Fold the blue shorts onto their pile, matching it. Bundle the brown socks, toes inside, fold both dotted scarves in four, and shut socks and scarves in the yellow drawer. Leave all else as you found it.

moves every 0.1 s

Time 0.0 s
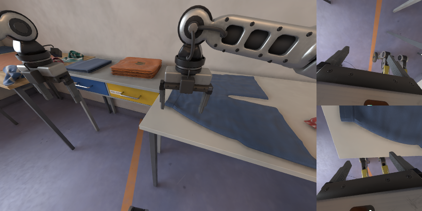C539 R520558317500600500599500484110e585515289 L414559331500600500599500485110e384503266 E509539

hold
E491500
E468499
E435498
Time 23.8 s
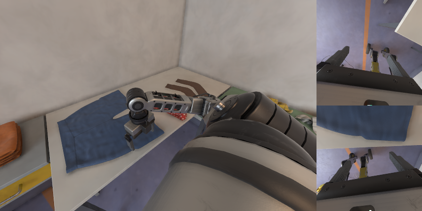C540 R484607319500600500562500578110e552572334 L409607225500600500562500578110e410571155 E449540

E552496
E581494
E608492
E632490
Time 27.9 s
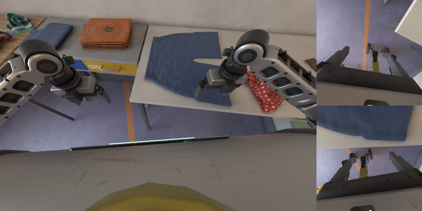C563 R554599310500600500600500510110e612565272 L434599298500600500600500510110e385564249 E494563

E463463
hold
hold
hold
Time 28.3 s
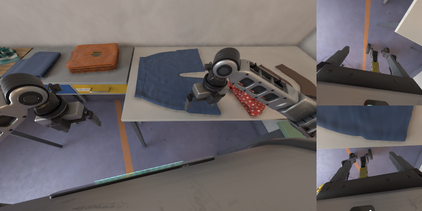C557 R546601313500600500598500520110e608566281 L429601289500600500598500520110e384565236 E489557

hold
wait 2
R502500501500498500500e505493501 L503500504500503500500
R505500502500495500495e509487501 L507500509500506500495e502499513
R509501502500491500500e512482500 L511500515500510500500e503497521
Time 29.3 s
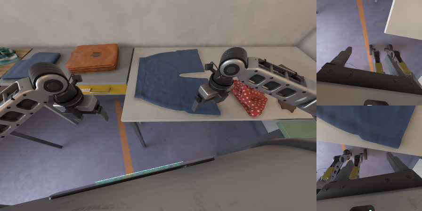C557 R553601315500600500591500542096e615556279 L437601300500600499600500492096e387563251 E488557

R514502504500485500496 L517502524501519500496e509492528
R514502503500485500500 L516502523500519500500e513497525
R513502503500485500495 L517502523500519500495
R512503503500485500500 L517502523500518500500
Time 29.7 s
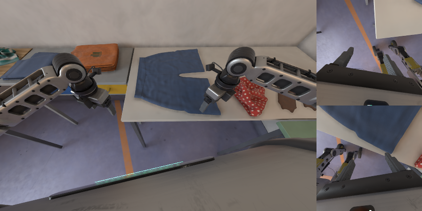C557 R559602316500600500579500561087e619551276 L444602311500600500593500463087e392560262 E488557

R512503503500485500496 L516502523500518500496
R512503504500486500500 L515503522500519500500
R512503504500486500495 L515503522501519500496
R511504503500485500500 L515504522501519500500
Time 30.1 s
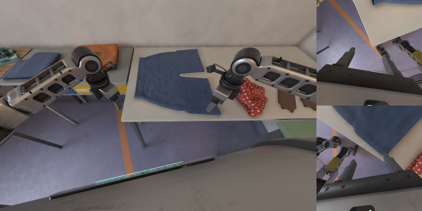C557 R564603318500600500564500577078e621547274 L451603320499600500579500439079e400560271 E488557

R511505503500485500496 L515504521500519500495
R511506503500485500500 L515505521500519500500
R510506503500485500495 L514505520500518500496
R509506503500485500500 L513506520501518500500
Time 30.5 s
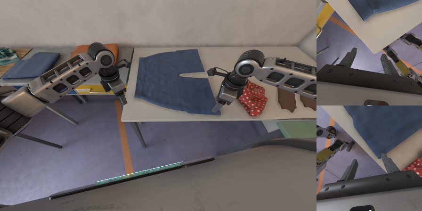C557 R568606319500600500545500589069e623544272 L457605329499600499559500419070e407559278 E488557

R509506503500485500496 L514506520501519499495
R509507503500485500500 L513507519500519500500
R509507502500485500496 L513507519500519500496
R508508503501485500500 L513508519500519500500
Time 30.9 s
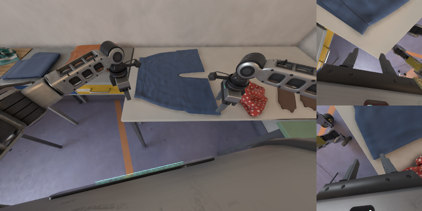C557 R572609320500600500523500597061e624542271 L463608338499600500534500406061e415557284 E488557

R508508503501485500495 L513508519500519500496
R508509503500485500500 L513509519501519500500
R508511502500486499500 L512510518501518500500
R506516502500492500500 L510515515500512500500
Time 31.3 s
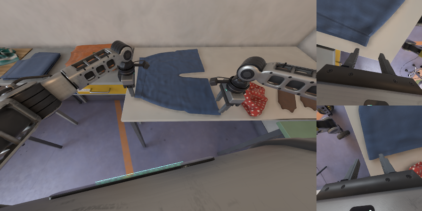C557 R576613321500600500501500600056e624542270 L468612346499600500506500400057e425555289 E488557

R504520502500497500500 L508520512500506500500
R503520501 L506521509
R502515500 L504517506
R501508501 L502510503
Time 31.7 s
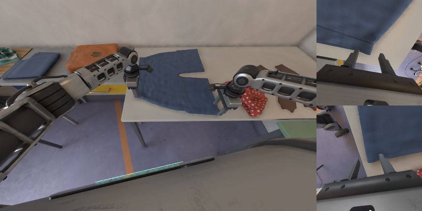C557 R577621322500600500498500600056e623545270 L471620350499600500501500400057e432557290 E488557

hold
hold
hold
R500502500 L500502500
R500505500 L500505500
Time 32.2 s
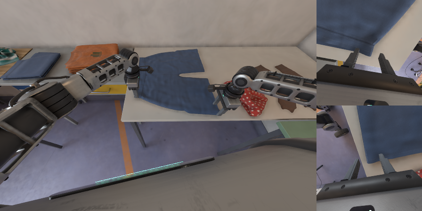C557 R577622322500600500499500600056e623545270 L471622350499600500501500400057e433557290 E488557

R500509500 L500509500
R500511500 L500511500
R500512499 L500512500
R500510499 L500511500
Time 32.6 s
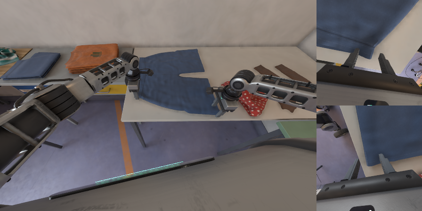C557 R577626322500600500499500600056e622548271 L471626350499600500501500400057e435559290 E488557

R500508500 L500508500
R500505501 L500505500
R500503500
R500501500
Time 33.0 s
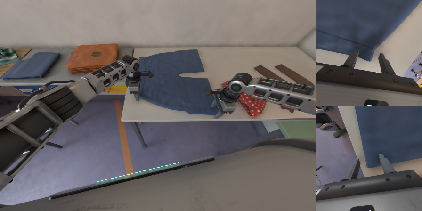C557 R577628322500600500499500600056e622549271 L471628350499600500501500400057e436560289 E488557

hold
hold
R500501500 L500502500
R500503500 L499503500
R500504500 L500504500
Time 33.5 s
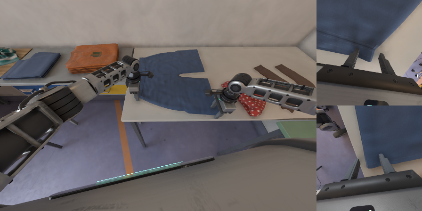C557 R577629322500600500499500600056e622550271 L471629350499600500501500400057e436560289 E488557

R500503500 L500503500
hold
hold
hold
R500502500 L500503500
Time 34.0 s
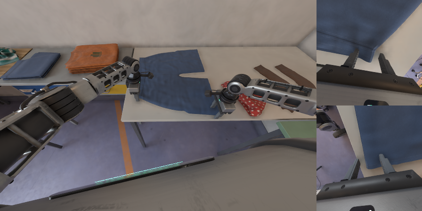C557 R577630322500600500499500600056e621550271 L471630350499600500501500400057e436560289 E488557

R500504500 L500504500
L500503500
hold
hold
R500502500 L500503499
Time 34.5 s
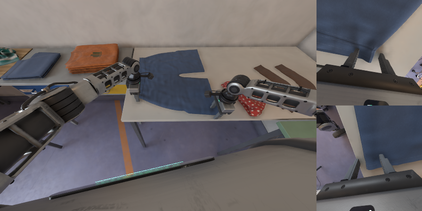C557 R577631322500600500499500600056e621551271 L471631351499600500501500400057e437561289 E488557

R500503500 L500504499
R500503500
hold
hold
R500502500499500500492 L500503500499500500491
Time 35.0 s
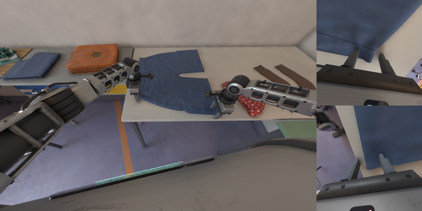C557 R577631322500600501499499600056e621551271 L471631351499600501501501400057e437561289 E488557

R500501500499500500485 L500502500499500500484
L500502499
hold
hold
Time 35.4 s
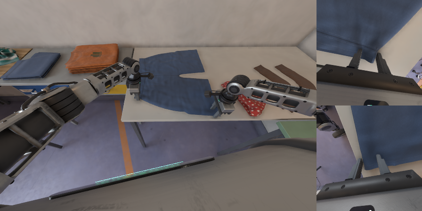C557 R577631322500600500499500600041e621551271 L471631351499600501501501400041e437561289 E488557

R500502499500500500492 L499502499499500500491
hold
R500501499499500500500
hold
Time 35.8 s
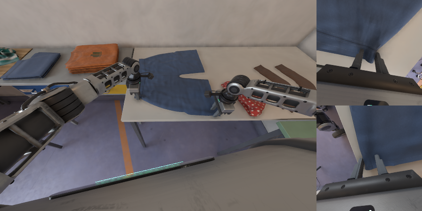C557 R577631322500600501499499600033e621551271 L471631351499600501501501400032e437561289 E488557

R500502499499500500493 L500502499499500500494
hold
hold
hold
R500502499500500500493 L499502499500500500492
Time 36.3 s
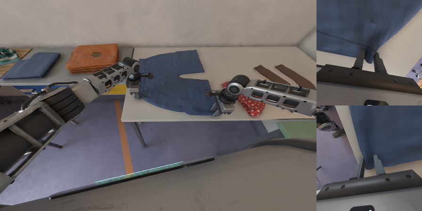C557 R577631322500600501499499600020e621551271 L472631351500600501501501400019e437561289 E488557

hold
hold
R500502499499500500500
R500502499499500500493 L499502499499499500494
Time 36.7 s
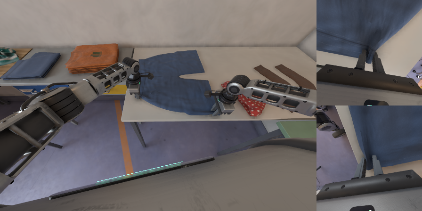C557 R577631322500600500499500600013e621551271 L471631351500600501501501400013e436561289 E488557

hold
hold
hold
R501502500500500500495 L499502499499500500495
hold
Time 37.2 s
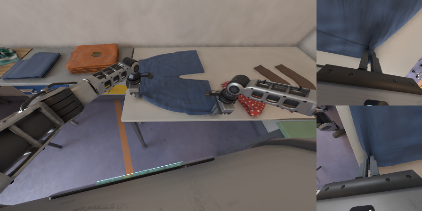C557 R577631322500600500499500600007e621551271 L471631351500600501501501400009e436561289 E488557

hold
hold
L499502500500500501495
L499502500500500501495
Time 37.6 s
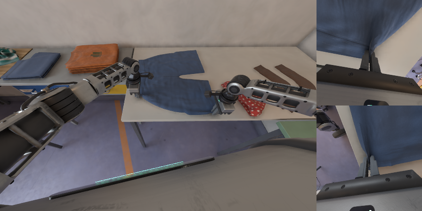C557 R577631322500600501499499600007e621551271 L471631351500600501501501400005e436561289 E488557

hold
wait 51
R500498498 L499500498
R500494496 L499498495
R500488493500500500495 L499494492
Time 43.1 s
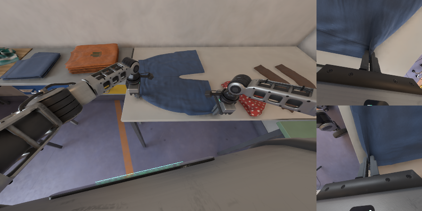C557 R577629321500600500499500600005e622549270 L471630349499600501501501400005e435561289 E488557

R501482491 L500490490
R501479490 L500487490
R500478489 L500487489e485496499
R500479489 L500488489
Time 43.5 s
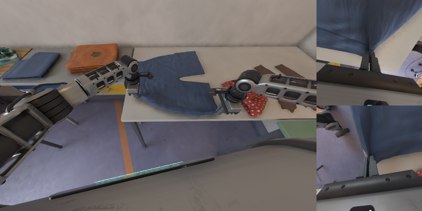C557 R577620316500600501499499600005e625541268 L471625345499600501501501400005e429560288 E488557

R500481489 L500489488
R500483490 L500489488
R500484491 L500490489
R500484491 L500491489
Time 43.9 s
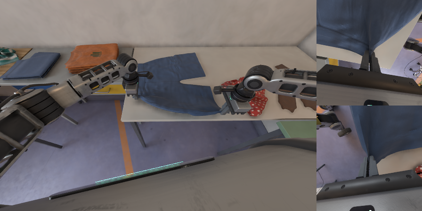C557 R577612312500600501499499600005e627533266 L471620340499600501501501400005e424560286 E488557

R500484491 L500492489
R501485491 L500492489
R501486492 L500492490
R500487492 L500492490
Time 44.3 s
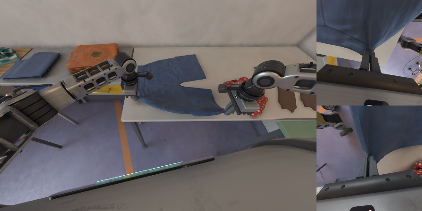C557 R577607309500600501499499600005e627525264 L471617336499600501501501400005e420560285 E488557

R500487492 L500492490
R500487492 L500492490
R500487493 L500493490
R500487493 L500493490
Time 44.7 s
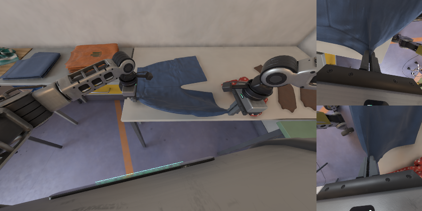C557 R577600305500600501499499600005e628518262 L472613331499600501501501400005e417559284 E488557

R500488493 L500493490
R500488493 L500493490
R500488493 L500493491
R501488493 L500493491
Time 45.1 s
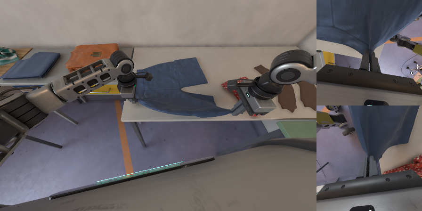C557 R577595302500600501499499600005e627511259 L472610327499600500501500400005e415559283 E488557

R501489494 L500493491
R500489494 L500494491
R500489494 L500494491
R500489494 L500494491
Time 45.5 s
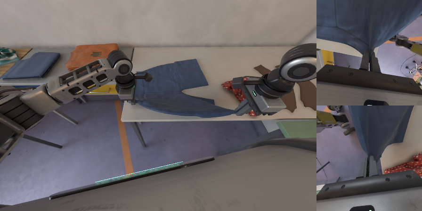C557 R577590300500600501499499600005e626505256 L472607323499600500501500400005e413559282 E488557

R500490494 L500494491
R500490495 L500494491
R500491495 L500494491
R500492495 L500495493
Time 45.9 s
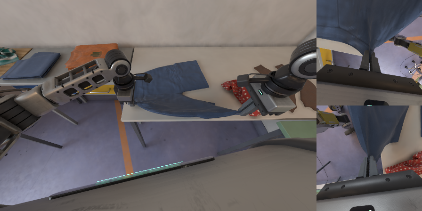C557 R577586298500600501499499600005e625501253 L472605319499600500501500400005e411559281 E488557

R501493496 L500496494
R500495498 L500497495
R500496499 L500498497
R500498499
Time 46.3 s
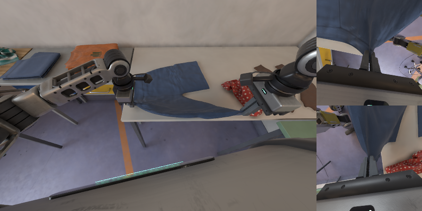C557 R577584297500600501499499600005e624499251 L472604317499600500501500400005e411559281 E488557

hold
hold
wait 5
R500497500 L500499499
R500494500 L500497498
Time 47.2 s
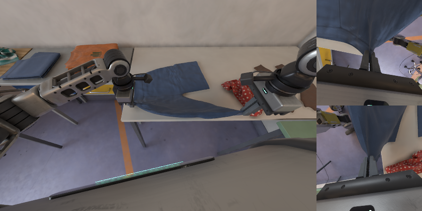C557 R577584297500600500499500600005e624498251 L472604317499600500501500400005e411559281 E488557

R501489500 L500494498
R501486500 L500493498
R500484501 L500492497
R500482501 L500491497
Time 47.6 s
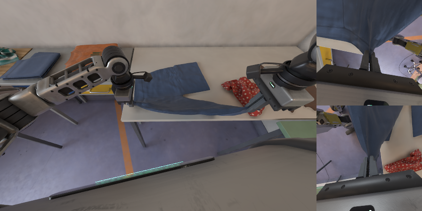C557 R577577297500600500499500600005e624496248 L472600316499600500501500400005e410558281 E488557

R500481501 L500491497e497492502
R500482500 L500491497e496489503
R500484501 L500492497e496489503
R500487501 L500494498e496491502
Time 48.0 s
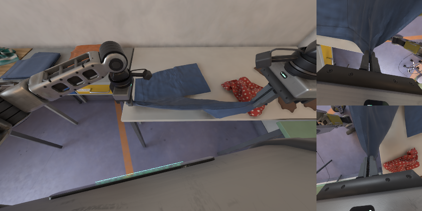C557 R577570297500600501499499600005e623494245 L472597315499600500501500400005e409554282 E488557

R500490500e500502498 L500496498
R500494500 L500497499
R501497500
L500499500
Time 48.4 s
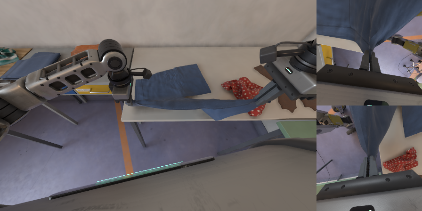C557 R577568297500600500499500600005e623495244 L472596314499600500501500400005e408553282 E488557

hold
hold
hold
hold
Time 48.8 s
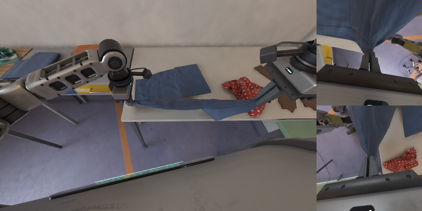C557 R577568297500600500499500600005e623495244 L472596314499600500501500400005e408553282 E488557

hold
hold
hold
hold
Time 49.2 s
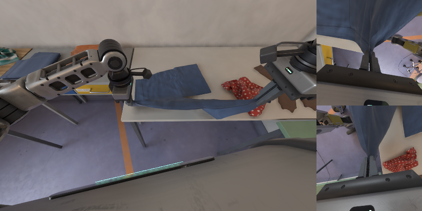C557 R577568297500600500499500600005e623495244 L472596314499600500501500400005e408553282 E488557

hold
hold
hold
hold
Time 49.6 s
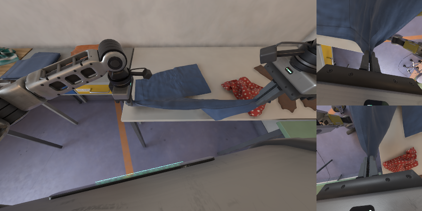C557 R577568297500600500499500600005e623495244 L472596314499600500501500400005e408553282 E488557

hold
hold
R500500504 L500500500
R501500508 L501501500
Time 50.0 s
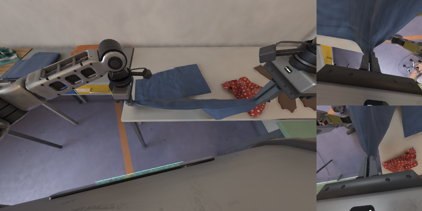C557 R577568298500600501498499600005e623495245 L472596314499600500501500400005e409553282 E488557

R502501513 L502501500
R502502517 L502502500
R502502520 L502502500
R503502523 L503502500
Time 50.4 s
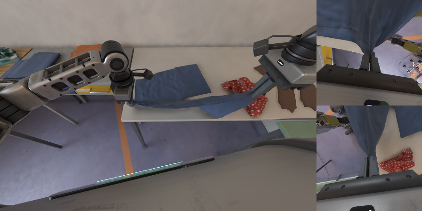C557 R578569306500600500499500600005e625499251 L473597314499600500501500400005e409553283 E488557

R503502524 L503502500
R503502523 L503503500
R503502523 L503503500
R503501523 L503502500
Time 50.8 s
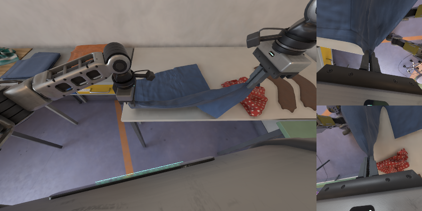C557 R580570316500600500499500600005e626509260 L474598314499600500501500400005e410554283 E488557

R502502520e500522518 L502501500
R502502517 L502501500
R501501513 L502501500
R500500509500500500500 L501501500
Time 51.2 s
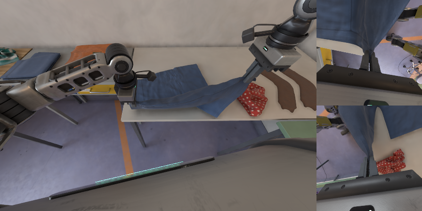C557 R581570323500600500499500600005e626512266 L475599315499600500501500400005e411554283 E488557

hold
hold
R500499500
hold
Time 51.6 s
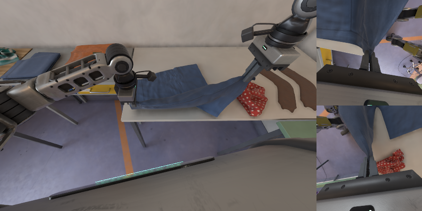C557 R580570324500600500499500600005e625510267 L475599315499600500501500400005e411554283 E488557

hold
hold
B501500500
B503500500
B505500500
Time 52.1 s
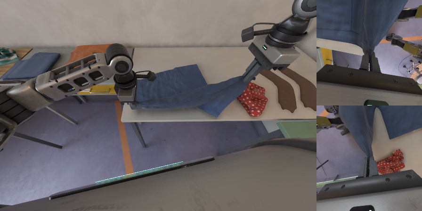C557 R581570324500600500499500600005e625510267 L475599315499600500501500400005e411554283 E488557

hold
B502500500
B501500500
B502500500
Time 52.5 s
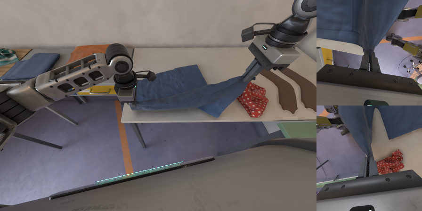C557 R581570324500600500499500600005e625510267 L475599315499600500501500400005e411554283 E488557

B503500500
B505500500
B505500500
B506500500
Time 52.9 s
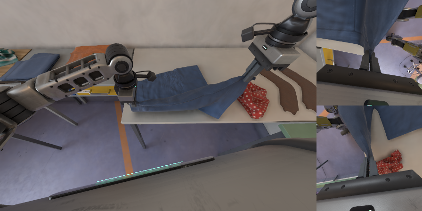C557 R581570323500600500499500600005e625510267 L475599314499600500501500400005e411554283 E488557

B507500500
B507500500
B508500500
B509500500
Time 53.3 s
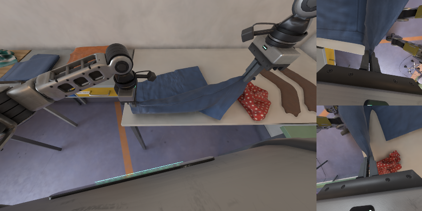C557 R580570324500600500499500600005e625510267 L475599315499600500501500400005e411554283 E488557

B509500500
B509500500
B510500500
B511500500
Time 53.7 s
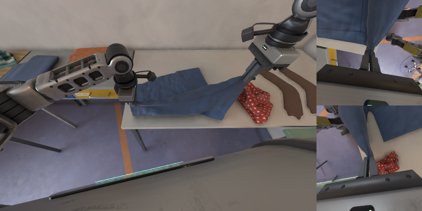C557 R580570324500600500499500600005e625510267 L475599315499600500501500400005e411554283 E488557

B511500500
B510500500
B510500500
B511500500
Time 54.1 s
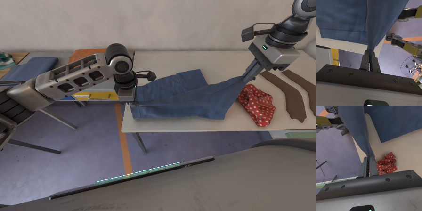C557 R580570324500600500499500600005e625510267 L475599315499600500501500400005e411554283 E488557

B511500500
B511500500
B510500500
B510500500
